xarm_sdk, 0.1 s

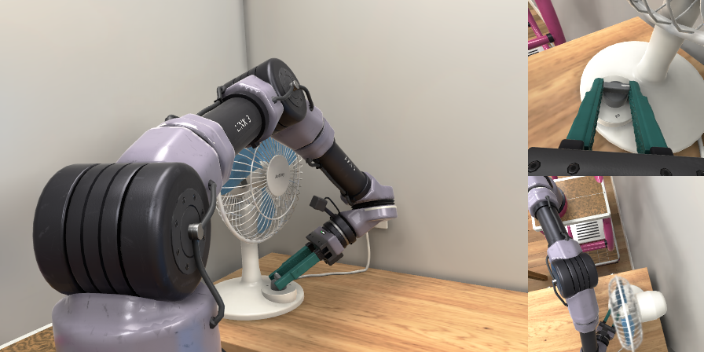R 773 122 54, -66 54 -51, 63 77 0, 30. Camera -138 -514 473, 80 57 -18, 57 -82 -6
arm.set_servo_cartesian([773.3, 122.2, 54.2, -179.9, -59.0, 140.5])
arm.set_gripper_position(323)

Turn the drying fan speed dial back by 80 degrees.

arm.set_servo_cartesian([774.7, 122.6, 53.9, -179.8, -59.1, 140.5])
arm.set_gripper_position(215)
